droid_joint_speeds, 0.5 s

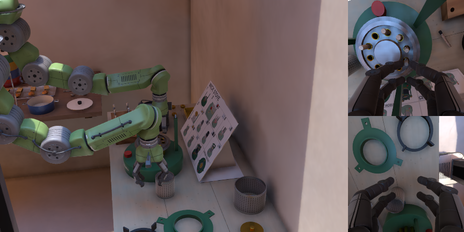R joints 3 6 40 66 122 145 -53, 542 -223 158, 0 0 -100, -99 13 0, 46, tips 18 -31 147, 18 31 147, -18 31 146, -18 -31 146. L joints -8 25 37 35 139 121 41, 625 121 150, 1 0 -100, 26 96 0, 11, tips 18 14 146, 18 -13 146, -18 -9 144, -18 9 144. Torso joints 808. Base. Camera 458 -1354 1034, 13 87 -48, 99 -16 -2

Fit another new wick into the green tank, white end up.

[0.00, 0.00, 0.00, 0.00, 0.00, 0.00, 0.00, 0.63, 0.000, 0.000, 0.000, 0.000, 0.000, 0.000, 0.000, 0.000, 0.000, 0.000, 0.000, 0.000, 0.26, -0.29, 0.41, 0.07, -0.20, 0.31, -0.50, 0.85, 0.000, 0.007, 0.000, 0.000, -0.009, 0.000, 0.000, -0.016, 0.004, 0.000, 0.017, 0.004, 0.000, 0.000, 0.000, 0.000]
